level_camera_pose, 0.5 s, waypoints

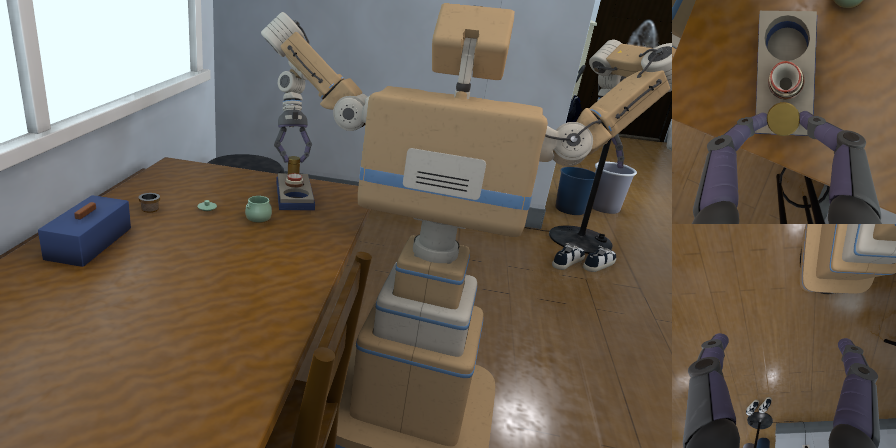R 798 506 1627, -3 100 -9, -95 0 32, 126, tips 0 -74 146, 0 74 147. L -90 602 1735, 9 90 -42, -98 1 -20, 32, tips 0 24 146, 0 -25 146. Base. Camera 698, 3 43 90, 100 -7 0
R700626657497600491405500532126t500500500i500500500 L477650684509590458402501480032t500500500i500500500 B500500500

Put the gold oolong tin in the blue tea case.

L477656684509590458402501480018t500487496i500520494
